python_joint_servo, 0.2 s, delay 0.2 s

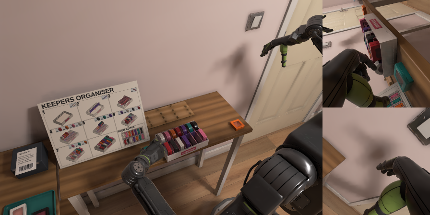R joints 72 65 -33 114 -107 102 -144, 450 -332 1078, 0 0 -100, 100 0 0, 96, tips 15 -12 123, 21 106 124, 4 106 125, -13 107 122, -28 104 102. L joints 0 46 16 97 105 -72 -134, 470 354 851, 84 -22 -50, 25 97 0, 41, tips 15 -8 125, 15 -85 125, 6 -44 74, -10 -40 66, -21 -40 59. Torso joints 355. Base. Camera -24 613 1621, 61 -39 -69, -54 -84 -1
right.servo_j([1.250, 1.128, -0.573, 1.984, -1.875, 1.783, -2.511])
right.gripper.move(0.096)
right.move_thumb(0.015, -0.012, 0.123)
right.move_index(0.021, 0.106, 0.124)
right.move_middle(0.004, 0.106, 0.125)
right.move_ring(-0.013, 0.107, 0.122)
right.move_little(-0.028, 0.104, 0.102)
left.servo_j([-0.006, 0.809, 0.271, 1.689, 1.827, -1.254, -2.334])
left.gripper.move(0.041)
left.move_thumb(0.015, -0.008, 0.125)
left.move_index(0.015, -0.085, 0.125)
left.move_middle(0.006, -0.044, 0.074)
left.move_ring(-0.010, -0.040, 0.066)
left.move_little(-0.021, -0.040, 0.059)
torso.move(0.355)
base.move(0.000, 0.000, 0.000)

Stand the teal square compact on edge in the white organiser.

left.servo_j([-0.007, 0.796, 0.259, 1.665, 1.818, -1.253, -2.364])
left.move_index(0.015, -0.084, 0.125)
left.move_middle(0.006, -0.043, 0.074)
